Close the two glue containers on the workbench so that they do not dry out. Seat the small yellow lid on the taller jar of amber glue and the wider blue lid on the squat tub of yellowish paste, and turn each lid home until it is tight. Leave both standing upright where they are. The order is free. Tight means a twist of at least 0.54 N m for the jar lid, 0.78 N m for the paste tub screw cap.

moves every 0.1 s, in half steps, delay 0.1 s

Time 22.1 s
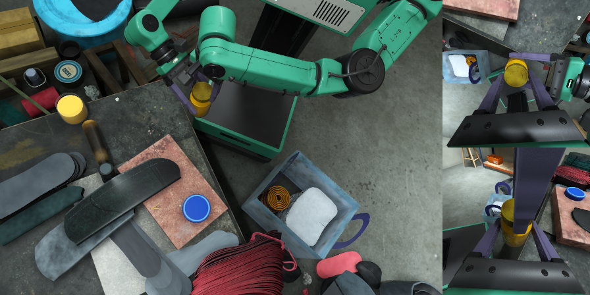C569 R520687341566550445436500423062e513662438 L517675344500600500425500566052e588621332

L504498501502610501500
L504498501502610501500
L502500501502610501500e500502500
L501500503500612500500
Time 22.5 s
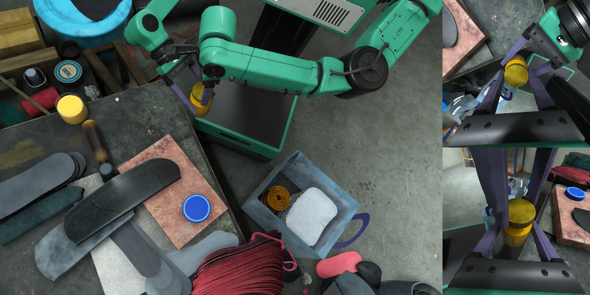C569 R520687341567551445436501423062e512662438 L518675344500600500497500600052e589619331

L501500503500610500500
L504500501500610500500
L504500501503610499500
L504500501501610498500
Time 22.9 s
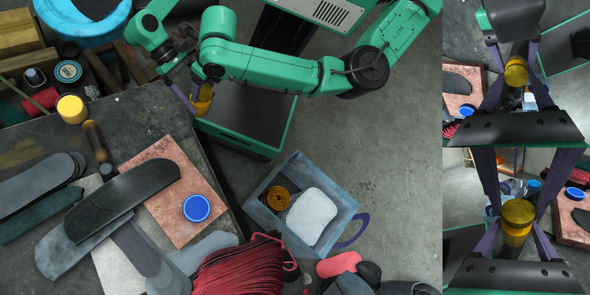C569 R520687341567550445436500423062e513662438 L517676344499600500571501570052e589619331

L502498501500606500500
L502498501500580500500
L502498501501552498500
L504500501501538498500
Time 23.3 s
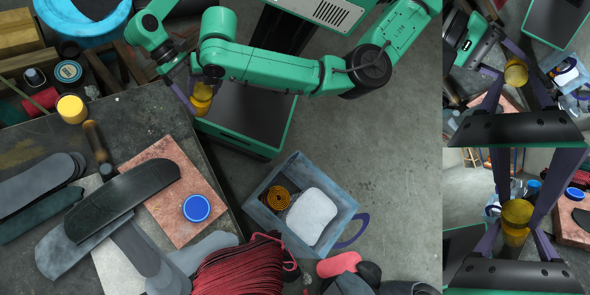C569 R520687341567550445436500423062e513662438 L517676344499600500599501511052e589617330

L504500501500534500500
L504498501500534500500
L504498501500536500500
L502500501500538500500
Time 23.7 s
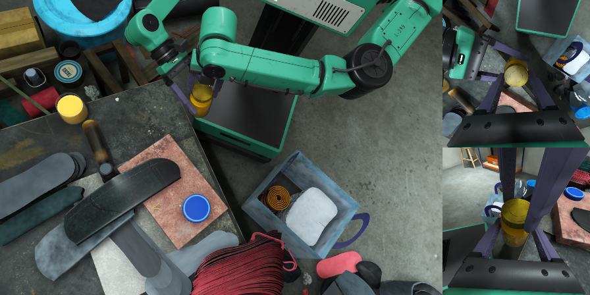C569 R520687341566550444435500424062e513662439 L517676344499600500599501486052e589617330

L502500501501538498500
L504498501501538498500
L503498503500538500500
L503498503500526500500
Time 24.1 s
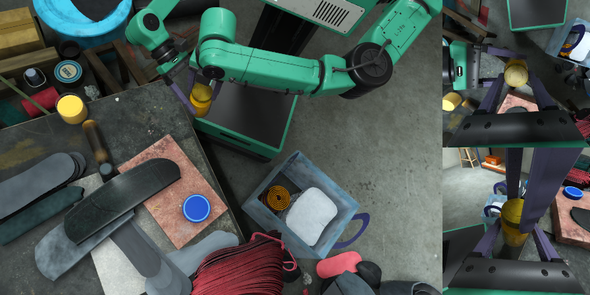C569 R520687341565550443434500425062e514662439 L517676343500600500593501462052e589616330

R503496503 L503498503500514500500
hold
hold
R504496501500494500500 L502500501500506500514
R504496501500496500500 L502496501500506500508
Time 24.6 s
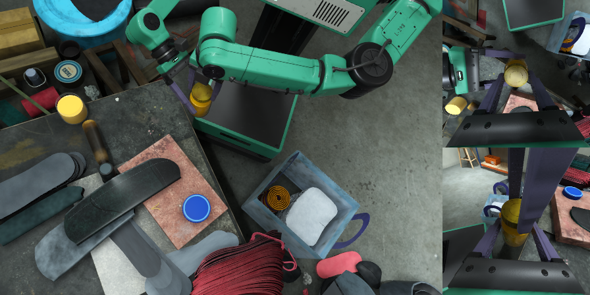C569 R520687341565550443434500425062e514662439 L517676344499600500590501457052e589616330

L502478501500506500500
L503456499499500502500
R501498503 L503446486495484507500
R499498502 L501448468492464514506e526488482
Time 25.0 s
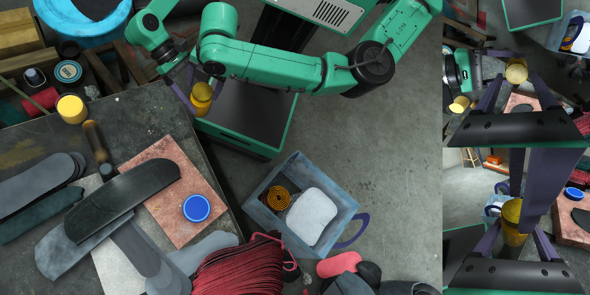C569 R520687341566550444435500424062e513662439 L517671344499600500590501455060e589614330

R491498496500502500500 L500466451491444524500e542498473
R478498491500504500500 L500486438490428532511
R461498485500504500500 L500496432493422540500
R446498479499506502500 L500496432498422544504
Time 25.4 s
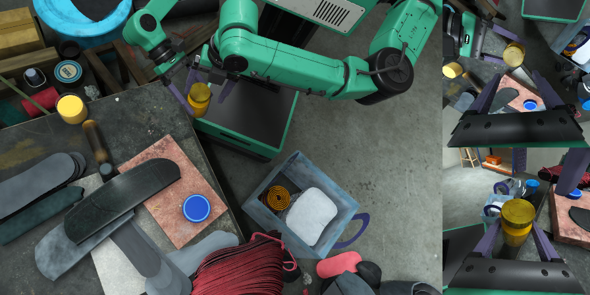C569 R518687340565550443434500425062e512662438 L517664334484598490599515492071e597613325

R436498476499508502500 L500496432502424546500
R430498475499508502500 L500496432506428547504
R430498475500508500500 L500498434510430551500
R431498474502510501500 L500498434516430553500
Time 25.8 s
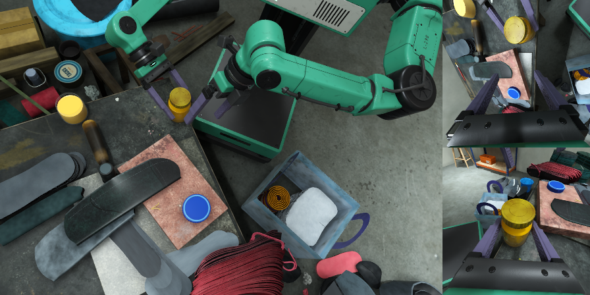C569 R504688335563550441431500427062e505662432 L517664318462589476577545545079e610616320

R431500474501510503500 L505502431525430548500
R430500475499508502500 L507506430534432539500
R430498475499508502500 L507510430540432535500
R431498474499508502500e475488454 L507514430544430532500
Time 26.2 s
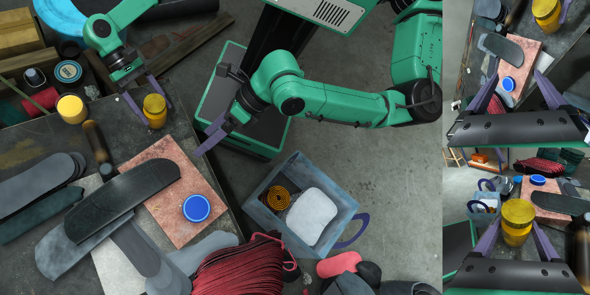C569 R489688330559550437427501432062e498660424 L517665303448579467526551582079e619623319

R436500476500508500500 L509516431544430530500
R446504479500508500500 L509518431544430530500
R468512490 L509518431544430532500
R490520498 L510518435542434531500
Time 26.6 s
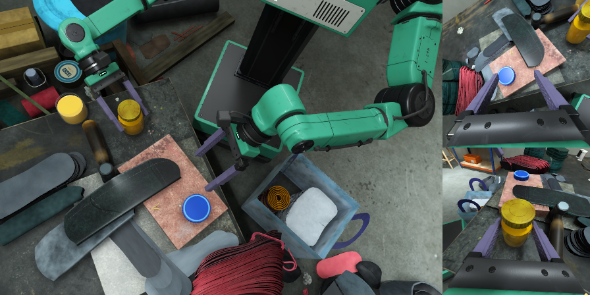C569 R475689324556550434424501436062e493657414 L518668288448579467470520593079e620629320

R502518501 L508514445535446526500
R504512501499500502518 L506510462525460518500
R502506501 L503504480514478509500
L502498494503492503500
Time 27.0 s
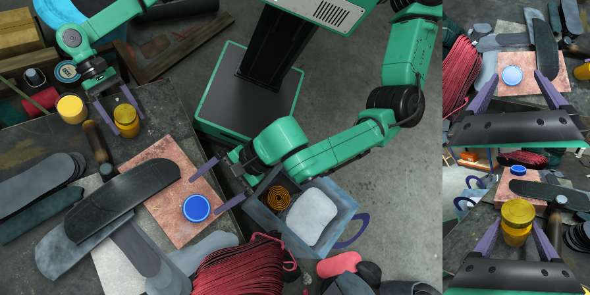C569 R473693324555551434423500436062e493657413 L519672276448578467434487574079e618632322

L502496501
hold
hold
R496484511
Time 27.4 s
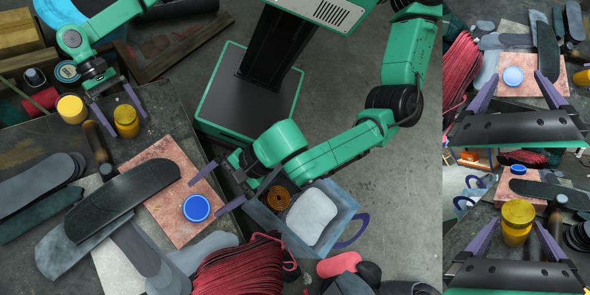C569 R473693324555551434423500436080e493657413 L519672275448578466432485571079e617632322

R488466521502502501500
R477448532
R465436540501504498500
R448444547499512497500
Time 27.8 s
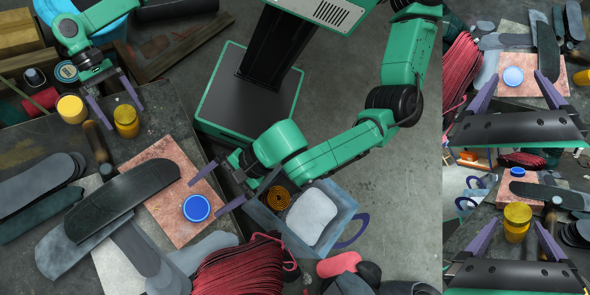C569 R470687328554551433422500437080e491655416 L519672275448578466432485572079e617632322

R431458546496520499500
R419476544494526498500e495492518
R413490542493530497500e498496510
R410498540493532497500
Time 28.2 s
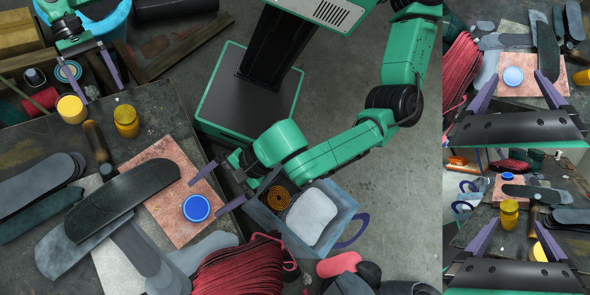C569 R456678337545549425414500448080e489652422 L519672275448578466432485572079e617632322

R410500540493534497500
R420516536493530497500
R435534531493526497500
R461542517
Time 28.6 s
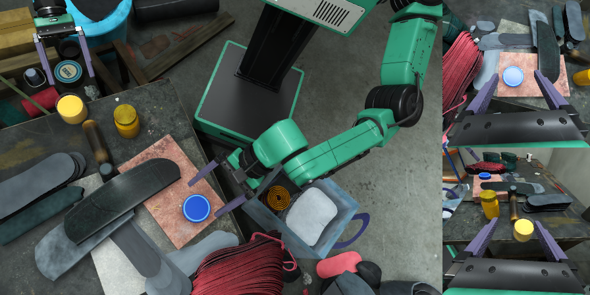C569 R437679346528543414405500469080e487650423 L519672275448578466432485572079e617632322

R485538507499506502500
R499524502
hold
hold
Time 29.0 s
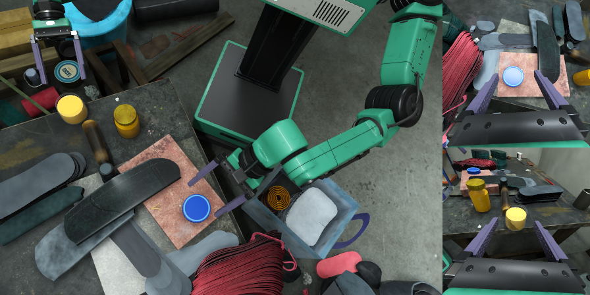C569 R431687348522541412403500475080e487650421 L519672275448578466432485572079e617632322

hold
R506512485 L504516501498496495500
R510526469 L504538501494492489500
R511534459498500499500 L502554501489490483500
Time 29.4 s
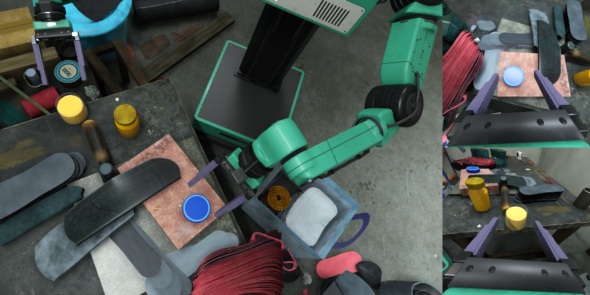C569 R432688347522541412403500476080e487650420 L519674275449579465431487571079e617632322

R513534456 L501558498487490482500
R515530456 L498548495492492488500
R514526458 L495538492
R512522464 L492530488
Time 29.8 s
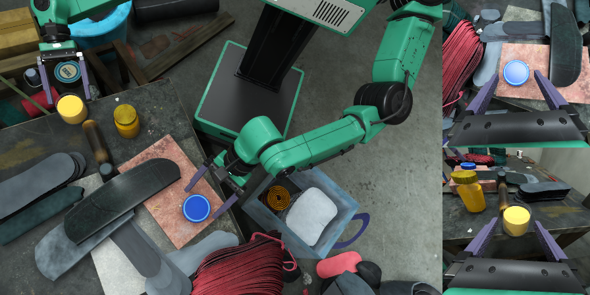C569 R434696338523540411403500475080e486650412 L519685274461581456425500566079e611633324

R511518470 L492524488
R506508483 L494512493
R502500494
hold
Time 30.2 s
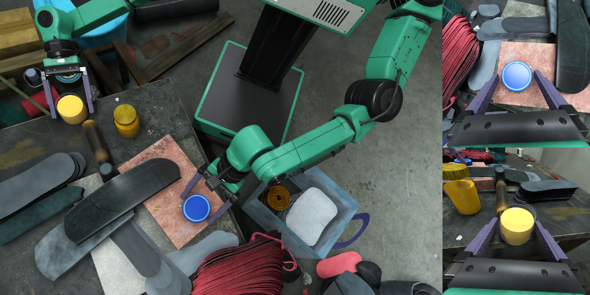C569 R436700331523540411403500475080e486649406 L517691272461581456425500566079e607634326

R504496501500500500460 L504498501500500500460
R504496501500500500460 L502498501500500500460
R502496501500502500460 L501498503500500500460
R502496501500502500490 L502498501500500500460
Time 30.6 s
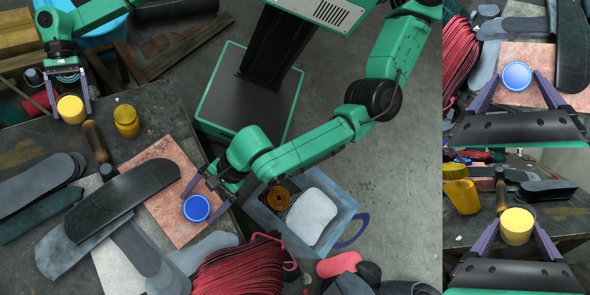C569 R436700331523541411403500475066e486649406 L517691272461581456425500566068e607634326

R504496501500500500490 L504498501500500500490
R504496501499500502490 L502496501499500502490
L502498501499500502490
R502496501500500500500 L502498501500500500500
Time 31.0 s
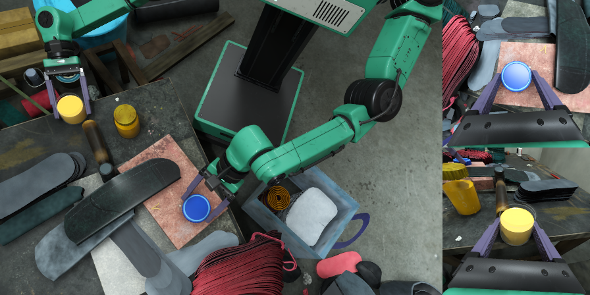C569 R436700331522541411403500476066e486650407 L516691272461581456425500566068e607634326

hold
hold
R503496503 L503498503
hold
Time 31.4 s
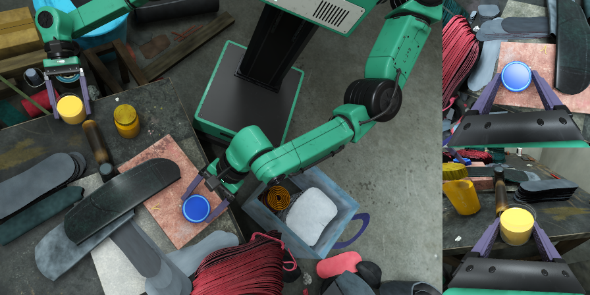C569 R436700331522541411403500476066e486650407 L516691272461581456425500566068e606634326

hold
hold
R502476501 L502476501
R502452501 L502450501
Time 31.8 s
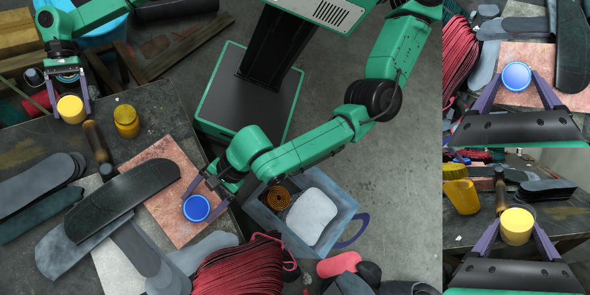C569 R436700331522541411403500476066e486650407 L517691272461581456425500566068e607634326

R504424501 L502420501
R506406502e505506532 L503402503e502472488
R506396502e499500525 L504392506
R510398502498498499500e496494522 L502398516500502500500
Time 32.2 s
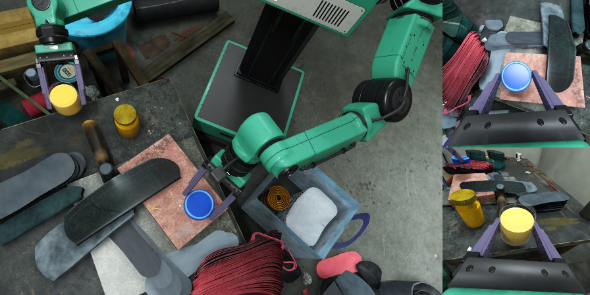C569 R436683331521541411403500477066e488652414 L517673272461581456425500566069e608629323

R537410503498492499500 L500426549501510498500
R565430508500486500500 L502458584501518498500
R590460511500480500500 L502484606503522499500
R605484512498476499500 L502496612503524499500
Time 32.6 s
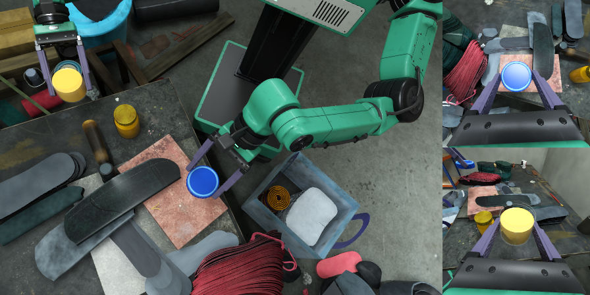C569 R445667332527542413404500470066e489652421 L517660285458581459431500573069e612625321

R609496512498476499500 L502500612503524499500
R609500512498474499500e536524518 L501502614503524499500
R611504512498474499500 L503502615503524499500
R609512512499476497500 L503500615502526501500
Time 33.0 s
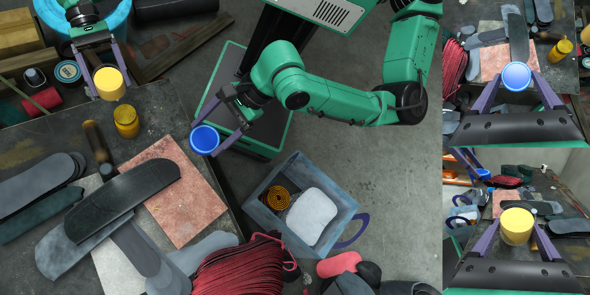C569 R468666334541541419411500454066e496657427 L517659308452581468445500584068e616628321

R605526512499476497500 L501500616502526501500
R598540512500478500500 L500502613500524500500
R594550512500478500500 L500508601500522500500
R592556512500480500500 L502516584499520502500
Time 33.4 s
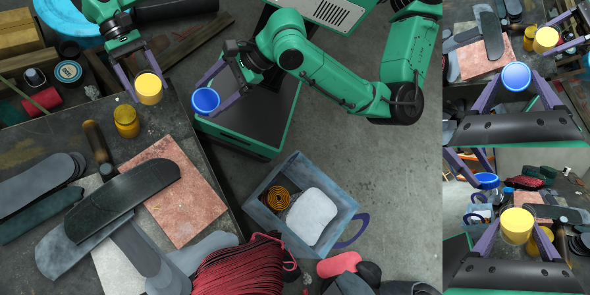C569 R489673336554542427419500441066e504661432 L517660332446581477461500592068e615630322

R592556512500480500500 L503530555
R590556511500480500500e538514506 L503544527502504501500
R588554510498480499500 L503550510
R584552511500482500500 L501550503
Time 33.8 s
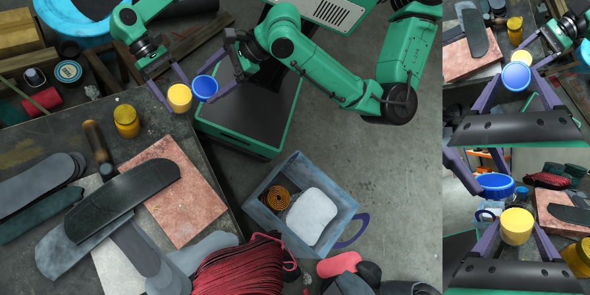C569 R508685338564541435429500430066e513664435 L517667342445581481467500595068e614633323

R567540510500486500500 L502546501
R544526508500490500500 L502538501
R522512504 L502522501
R508502501500498500500
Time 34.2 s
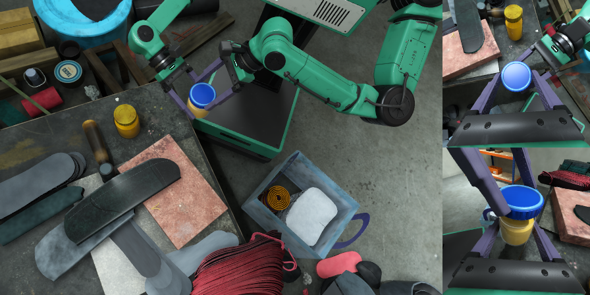C569 R521693340570541441436500423066e518665436 L517677342445581481467500595068e616637325

hold
hold
hold
hold
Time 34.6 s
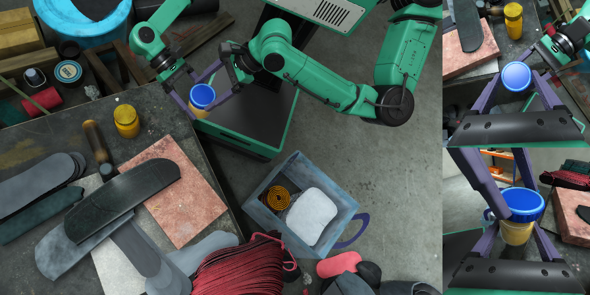C569 R521694340570541442436500423066e518665436 L517677342445581481467500595068e616638325

hold
R500500500
hold
hold
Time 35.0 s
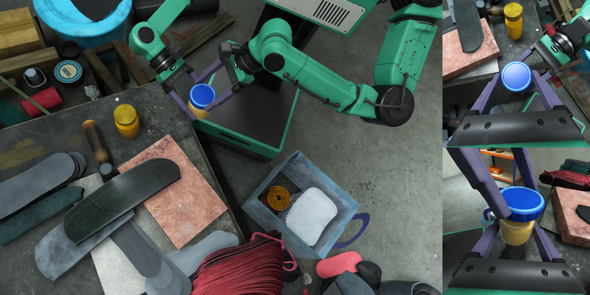C569 R521694340570541442436500423066e518665436 L517677342445581481467500595068e616638325

hold
L501504503
L499510502
L499512502
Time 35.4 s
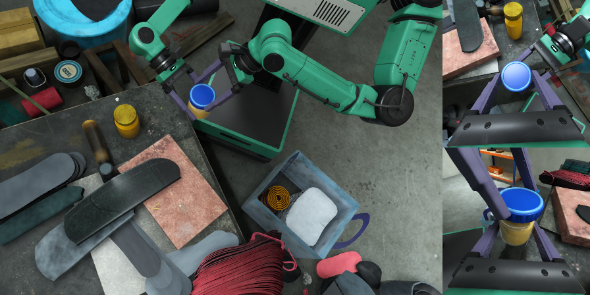C569 R521694340570541441436500423066e518665436 L517678342445581481467500595068e616638325

L501508503
L504504501
hold
L504500501
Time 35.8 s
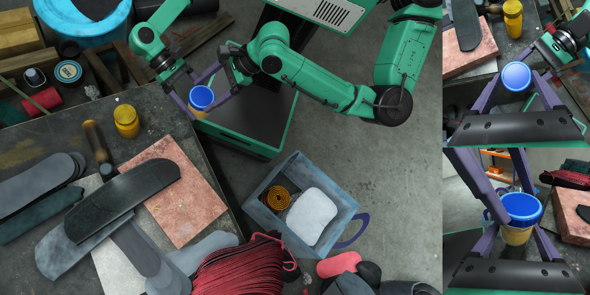C569 R521694340570541441436500423066e518665436 L517680342444581481467500595068e616639325

L503498503
L501498503
L499500502
L500500500
L501500498
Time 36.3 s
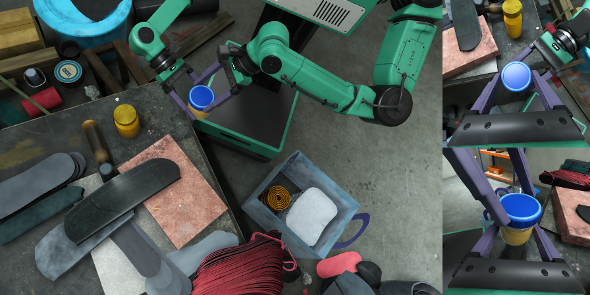C569 R521694340570541441436500423066e518665436 L517680342445581481467500595068e616639325

L503502499
L504504501
L503504503
hold
